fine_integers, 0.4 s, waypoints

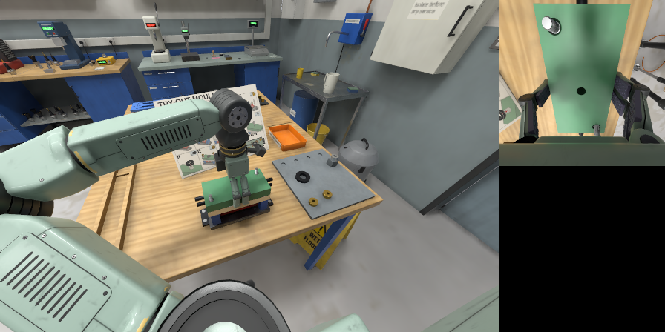R 553 -97 107, 1 0 -100, -100 0 -1, 93. Base. Camera 234 -28 496, 69 -24 -68, -33 -94 0
55252,-9683,10679,-22182,22118,-73,9313,0,0,0

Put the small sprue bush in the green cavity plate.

55242,-9669,11690,-22195,22110,-57,10002,-8,-16,-1
